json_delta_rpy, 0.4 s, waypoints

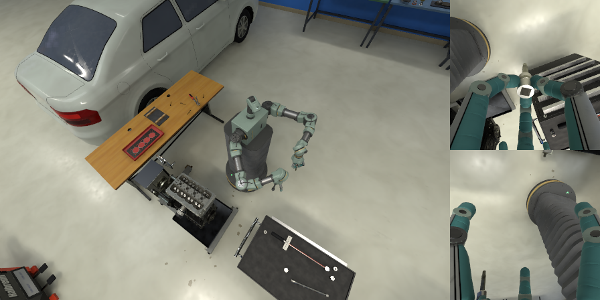R 466 -224 1050, -13 9 -99, -96 25 15, 142, tips 0 -82 147, 71 41 147, -71 41 146. L 520 0 1064, 16 1 -99, 93 34 16, 17, tips 0 17 146, 15 -8 145, -14 -7 145. Base. Camera 621 -795 2515, -39 31 -87, 73 68 -9

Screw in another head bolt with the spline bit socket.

{"right": {"position": {"x": -0.3, "y": 1.1, "z": 0.4}, "index": {"index_x": -0.8, "index_y": 0.1, "index_z": -0.1}, "middle": {"middle_x": 0.1, "middle_y": 0.0, "middle_z": 0.1}}, "left": {"position": {"x": -0.3, "y": 1.1, "z": 0.5}, "grip": 0.01, "thumb": {"thumb_x": 0.0, "thumb_y": -20.0, "thumb_z": -11.0}, "index": {"index_x": -17.0, "index_y": 15.0, "index_z": -12.0}, "middle": {"middle_x": 15.7, "middle_y": 13.4, "middle_z": -10.6}}, "base": {"forward": 2.1, "left": -5.4, "turn_left": -3.1}}
